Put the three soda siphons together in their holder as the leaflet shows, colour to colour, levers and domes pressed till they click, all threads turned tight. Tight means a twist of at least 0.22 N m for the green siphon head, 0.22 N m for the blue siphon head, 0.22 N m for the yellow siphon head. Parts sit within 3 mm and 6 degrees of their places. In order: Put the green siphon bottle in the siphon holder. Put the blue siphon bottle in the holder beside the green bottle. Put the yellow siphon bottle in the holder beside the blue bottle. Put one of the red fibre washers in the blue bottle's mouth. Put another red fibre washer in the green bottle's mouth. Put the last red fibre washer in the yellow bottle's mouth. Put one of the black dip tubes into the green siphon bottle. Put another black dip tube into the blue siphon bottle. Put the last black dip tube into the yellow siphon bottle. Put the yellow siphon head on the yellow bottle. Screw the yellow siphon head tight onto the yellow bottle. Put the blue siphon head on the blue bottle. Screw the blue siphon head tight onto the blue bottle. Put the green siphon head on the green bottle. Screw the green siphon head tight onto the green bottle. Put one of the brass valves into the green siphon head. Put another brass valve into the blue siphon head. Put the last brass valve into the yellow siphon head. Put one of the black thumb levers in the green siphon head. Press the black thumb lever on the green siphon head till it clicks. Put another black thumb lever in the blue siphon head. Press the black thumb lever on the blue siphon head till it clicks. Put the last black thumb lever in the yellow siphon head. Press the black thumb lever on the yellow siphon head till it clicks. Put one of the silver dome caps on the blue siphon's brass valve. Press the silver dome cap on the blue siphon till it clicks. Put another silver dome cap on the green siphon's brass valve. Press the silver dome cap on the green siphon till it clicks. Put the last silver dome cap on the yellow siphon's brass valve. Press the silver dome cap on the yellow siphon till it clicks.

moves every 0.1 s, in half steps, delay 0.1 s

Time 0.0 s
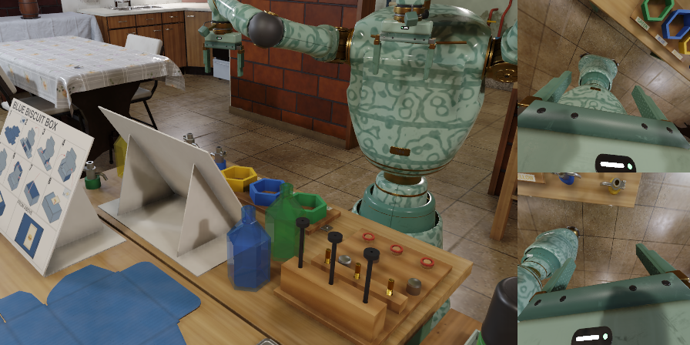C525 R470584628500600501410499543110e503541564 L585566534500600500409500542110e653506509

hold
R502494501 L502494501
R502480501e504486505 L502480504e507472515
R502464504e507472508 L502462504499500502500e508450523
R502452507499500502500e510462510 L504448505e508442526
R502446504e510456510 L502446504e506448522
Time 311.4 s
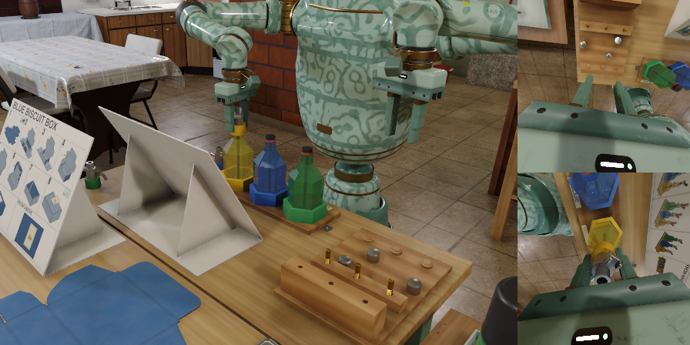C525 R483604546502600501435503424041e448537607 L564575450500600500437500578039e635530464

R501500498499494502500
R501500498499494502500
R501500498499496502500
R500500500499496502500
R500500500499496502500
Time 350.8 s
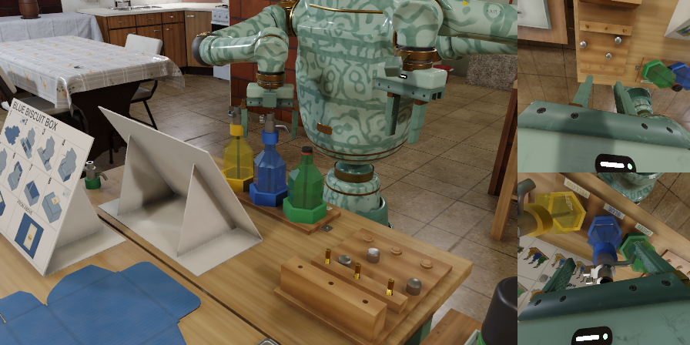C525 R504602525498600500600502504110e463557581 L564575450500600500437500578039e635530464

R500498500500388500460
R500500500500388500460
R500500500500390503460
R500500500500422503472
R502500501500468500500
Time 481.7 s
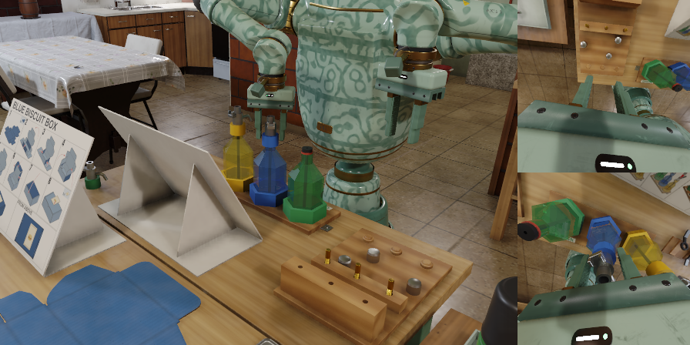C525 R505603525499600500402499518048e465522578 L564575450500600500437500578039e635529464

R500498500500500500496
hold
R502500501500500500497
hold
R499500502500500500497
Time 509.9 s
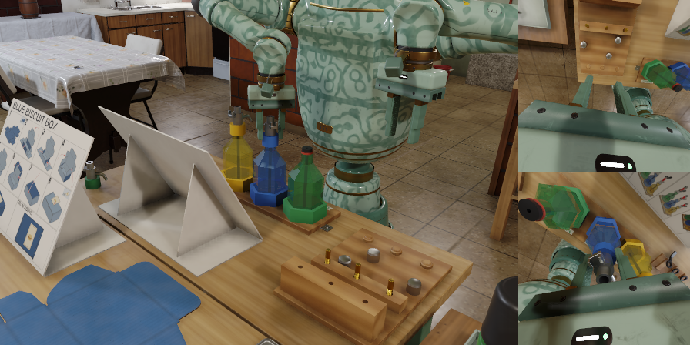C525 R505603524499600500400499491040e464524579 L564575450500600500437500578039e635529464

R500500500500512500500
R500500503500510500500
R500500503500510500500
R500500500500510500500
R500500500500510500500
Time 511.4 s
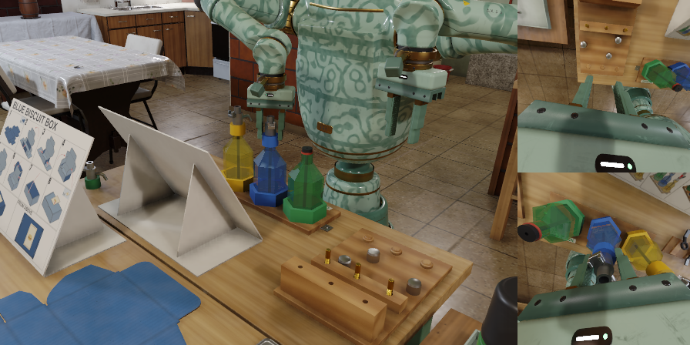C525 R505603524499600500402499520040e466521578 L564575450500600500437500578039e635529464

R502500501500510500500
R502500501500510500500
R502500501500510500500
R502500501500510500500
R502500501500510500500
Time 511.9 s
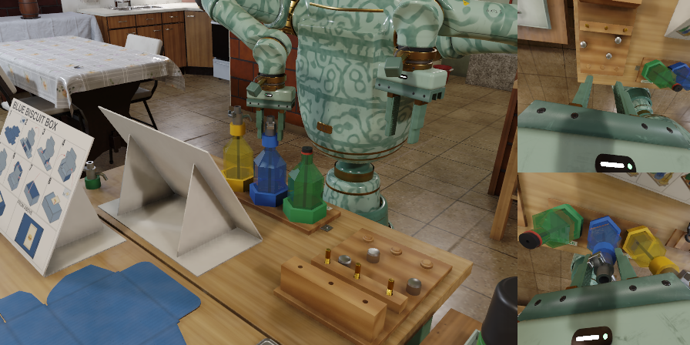C525 R505603524499600500404499530040e466520578 L564575450500600500437500578039e635529464

R502500501500510500500
R502500501500510500500
R500500500500510500500
R500500500500512500500
R502500501500512500500
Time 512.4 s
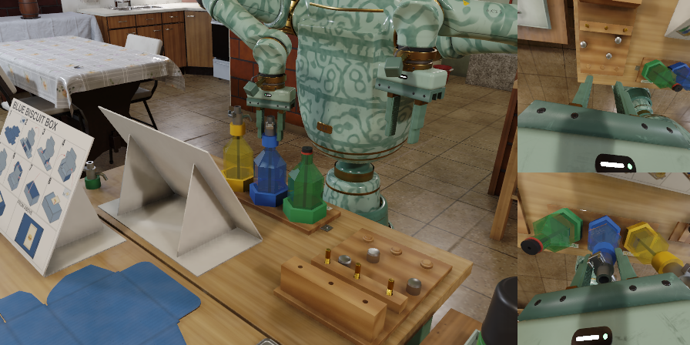C525 R505603524499600500408499538040e467519578 L564575450500600500437500578039e635529464

R502500501500510500500
R502500501500510500500
R500500500500510500500
R500500500500510500500
R500500500500510500500
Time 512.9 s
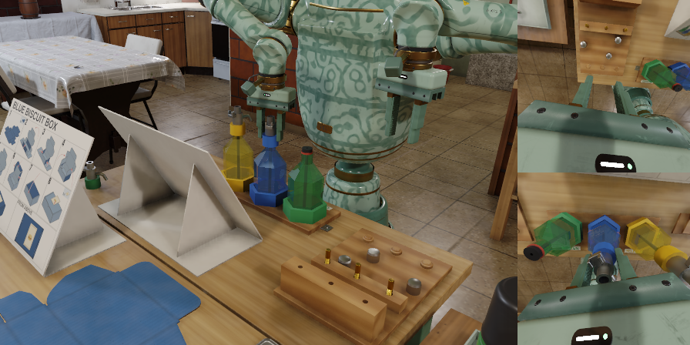C525 R505603524499600500412499547040e467518577 L564575450500600500437500578039e635529464

R500500500500510500500
R500500500500510500500
R500500500500512500500
R500500500500512500500
R500500500500510500500
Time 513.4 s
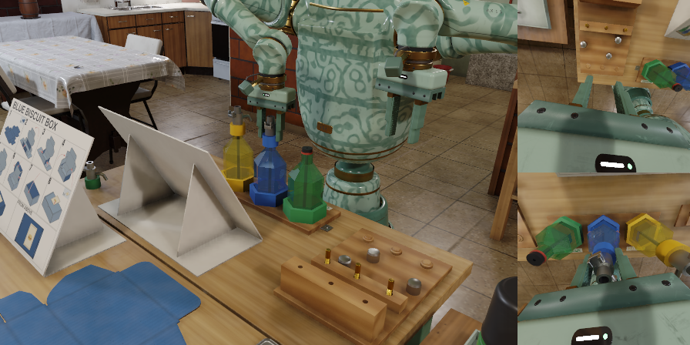C525 R505603524499600500417499555040e468517577 L564575450500600500437500578039e635529464

R500500500500510500500
R500500500500510500500
R500500500500508500500
R500500500500506500500
R500500500500504500500
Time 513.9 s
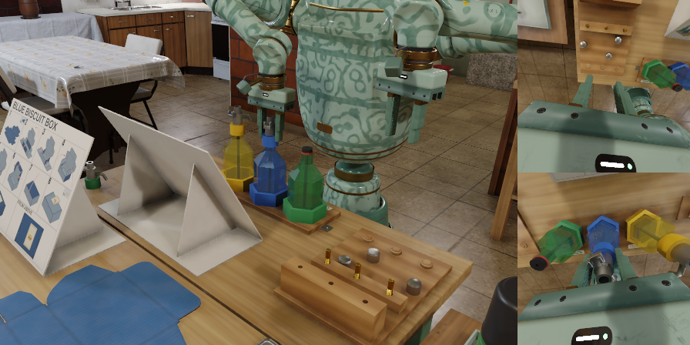C525 R505603524499600500422499562040e468516577 L564575450500600500437500578039e635529464

R500500500500504500500
R500500500500504500500
R500500500500504500500
R500500500500506500500
hold
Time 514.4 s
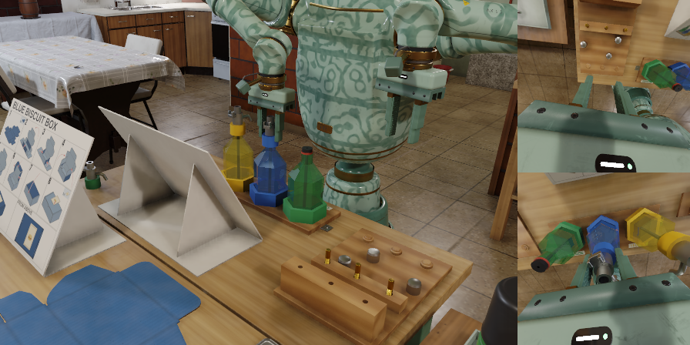C525 R505603524499600500424499565040e468516577 L564575450499600500437500578039e635529464

R500500500498504499500
R500500500498504499500
R500500500500504500500
R500500500500504500500
hold
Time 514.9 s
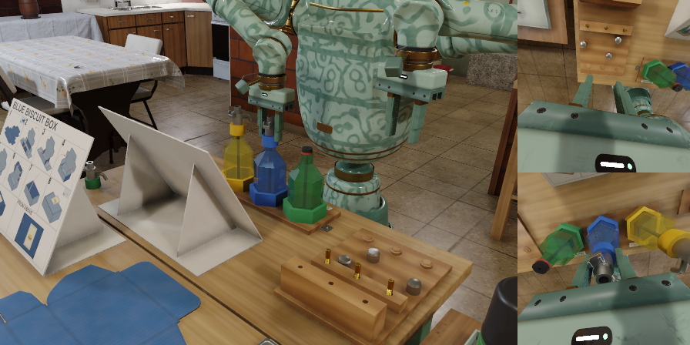C525 R505603524499600500426499567040e469515577 L564575450500600500437500578039e635529464

hold
R500500500500508500500
R500500500500514500500
R500502500498516499500
R500502500498516499500
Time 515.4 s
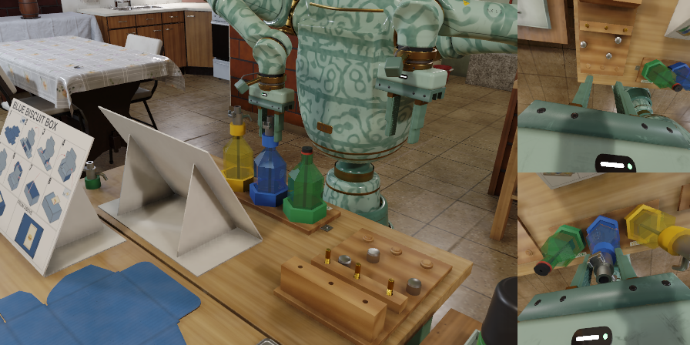C525 R505603524499600500429499571040e469515577 L564575450499600500437500578039e635529464

R500502500500516500500
R500502500500516500500
R500502500500516500500
R500502500500516500500
R500502500500514500500
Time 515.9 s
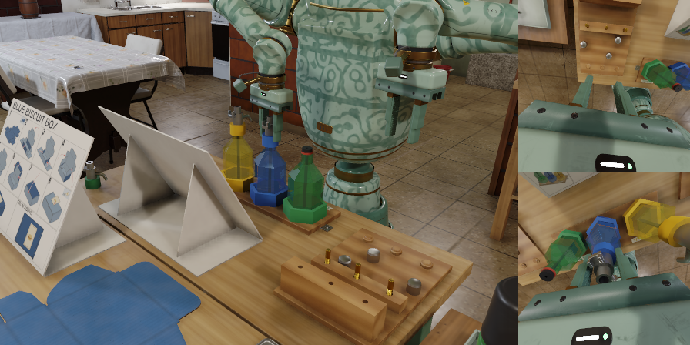C525 R505603524499600500439499579040e470513577 L564575450500600500437500578039e635529464

R500502500500510500500
R502502501498508499500
R502502501498510499500
R502502501500510500500
R500500500500510500500
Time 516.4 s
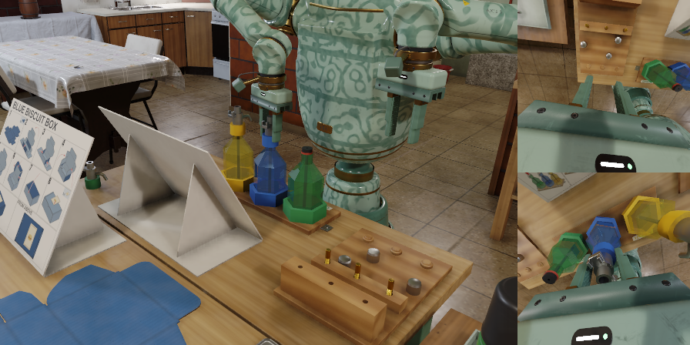C525 R505603524499600500444499583040e470513577 L564575450500600500437500578039e635529464

hold
R500500500500498500500
hold
hold
hold
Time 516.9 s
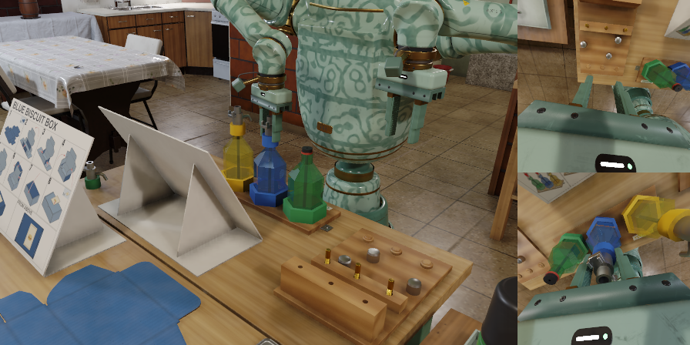C525 R505603524499600500445499583040e470513577 L564575450500600500437500578039e635529464

hold
R502500501500500500522
hold
hold
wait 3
R500482500
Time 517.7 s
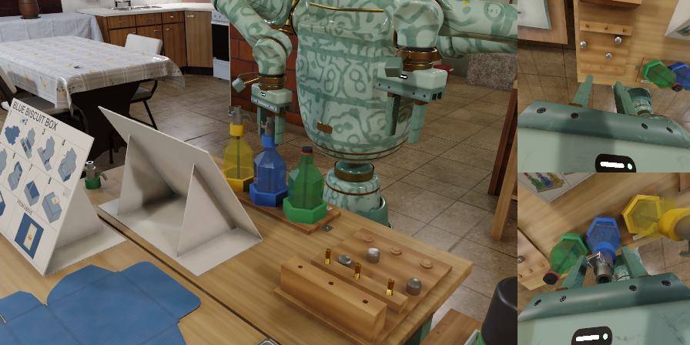C525 R505603524499600500445499583062e470513576 L564575450500600500437500578039e635529464

R500460500
R500438503
R500426503
R502430501
R500442500
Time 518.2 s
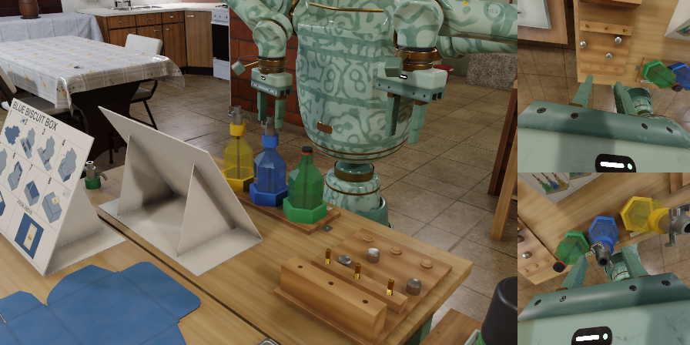C525 R505591525499600500445500583062e471506580 L564575450500600500437500578039e635529464

R500460500
R502476501
R502490501
hold
hold
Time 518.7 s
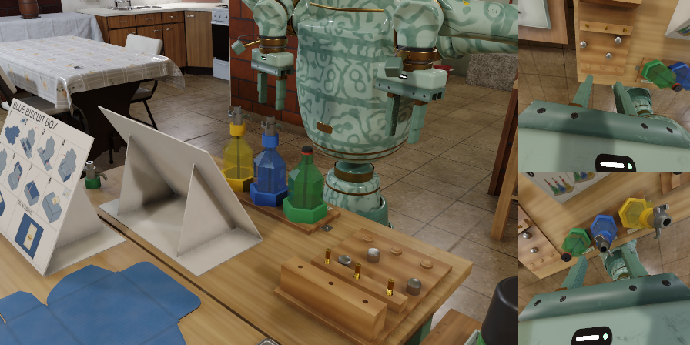C525 R505581524499600500445500583062e472500583 L564575450500600500437500578039e635529464

L492498511
L483498523
L480498527
L482498524
L489500519
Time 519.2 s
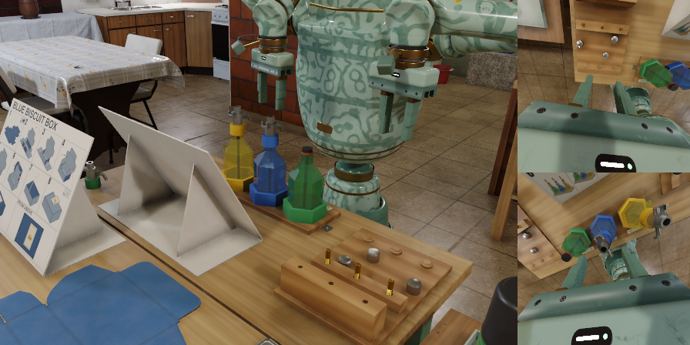C525 R505582524499600500445500583062e472501583 L561575453500600500437500578039e633527463

L495500511
hold
hold
hold
R500498500 L500498500
R500496500e498504503 L500496500e496502499
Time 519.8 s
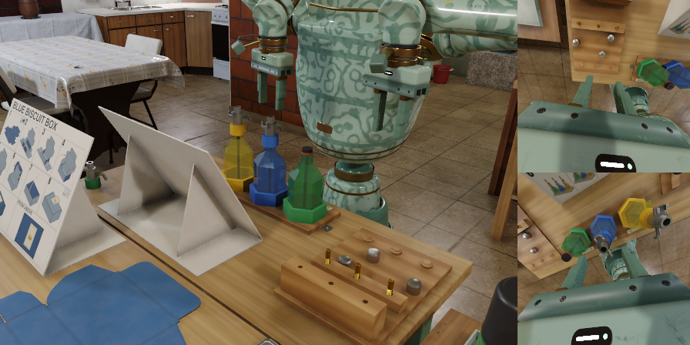C525 R505582524499600500445500583062e472501583 L559575456499600500437500578039e632526463

Re496508505 Le497512498
Re498510506 Le497522498
Re498512506 Le495526496
R500498503e495516506 L500498503e494530495
Re495516506 L500498503e494528495
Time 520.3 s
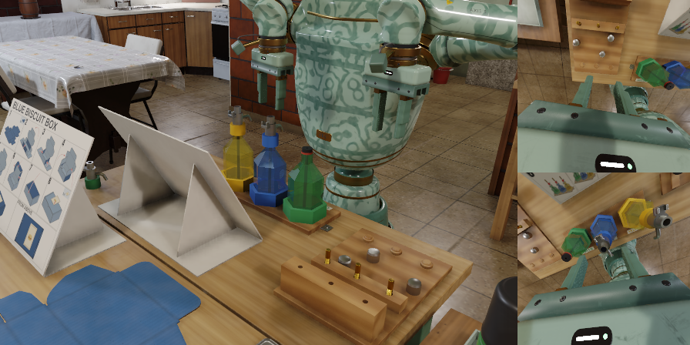C525 R505581524500600500445500583062e472503584 L559575456499600500437500578039e632530462

Re496518505 Le494526495
R502500501e499516504 L502500501e492524497
Re500512503 Le495518496
R500500500 L500500500
hold
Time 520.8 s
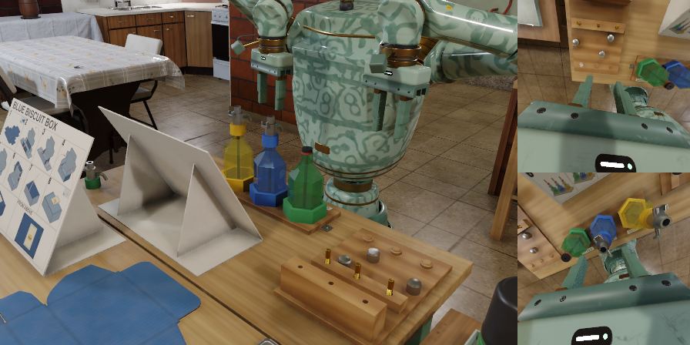C525 R505581524499600500445500583062e471507585 L559575456499600500437500578039e630537461

hold
hold
hold
hold
B500499502
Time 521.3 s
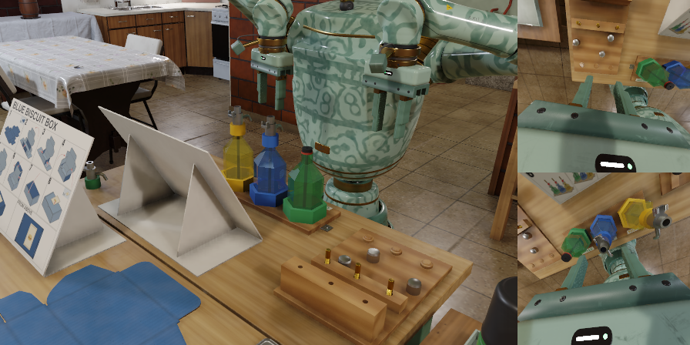C525 R505582524500600500445500583062e471507585 L559575456499600500437500578039e630537461

B499495511
B498488526
L500498503498500499500 B496481543
B495475557
B495471564
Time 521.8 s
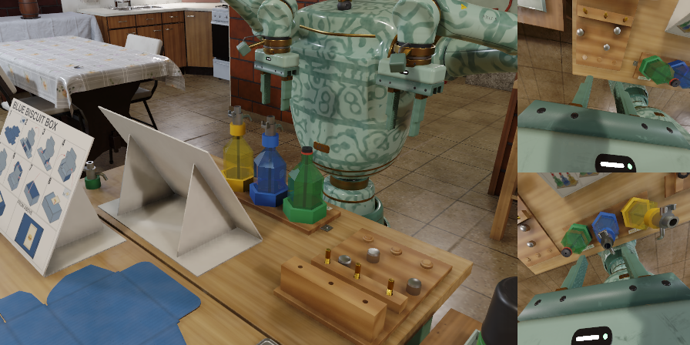C525 R508582523500600500437500578062e469507581 L569575460500600500430500571039e637537470

B496470565
B496472561
L500500500 B496477552
B496482539
B498490521
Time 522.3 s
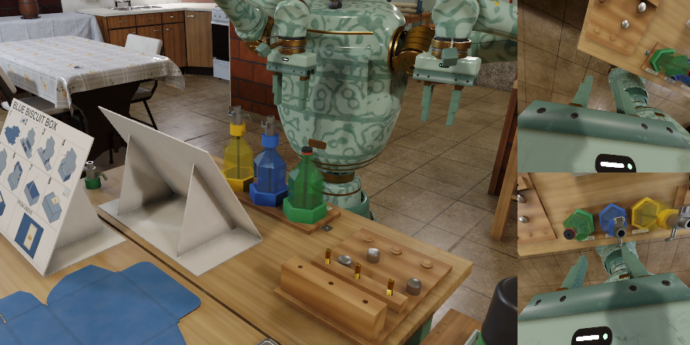C525 R517582523500600500422500562062e466507570 L590575474500600499416500554039e655537499

R500500500
hold
hold
hold
hold
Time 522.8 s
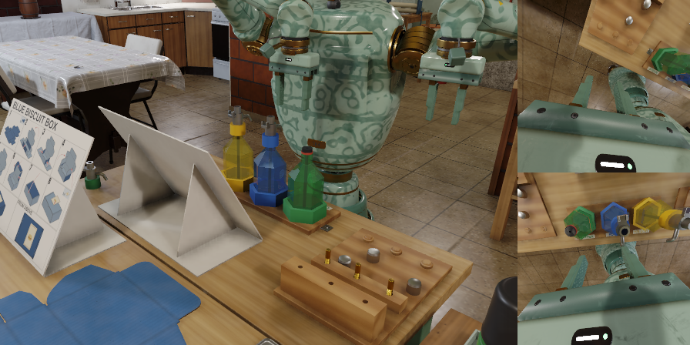C525 R518582522500600500420500560062e466507568 L592575476500600500415500552039e657537505

hold
hold
R479500505500506500500
R455502511500514500500
R427506521500522500500
R407508529500528500500
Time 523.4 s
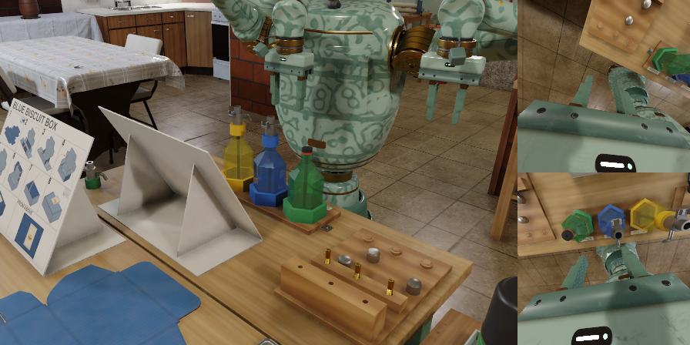C525 R513582523500600500423500564062e462507571 L592575476500600500415500552039e657537505

R398508535500532500500
R399508540500534500500
R399510543500532500500
R401510544502532501500
R403514545500532503500
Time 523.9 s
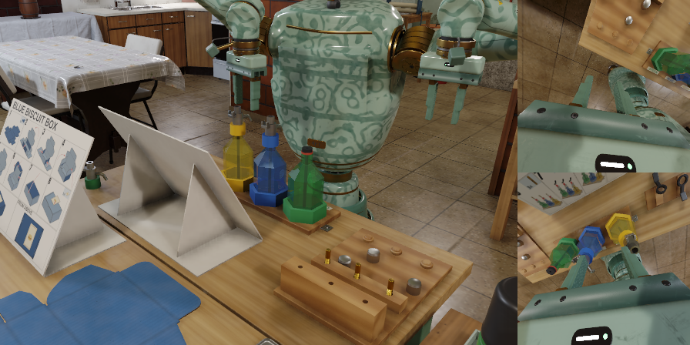C525 R487585533501600500445501583062e445508588 L592575476500600500415500552039e657537505

R403518548500532503500e447530575
R404520546502530501500e446546574
R403524545502530501500e450554575
R402526542499530502500e457558575
R401526541500532503500e466554574
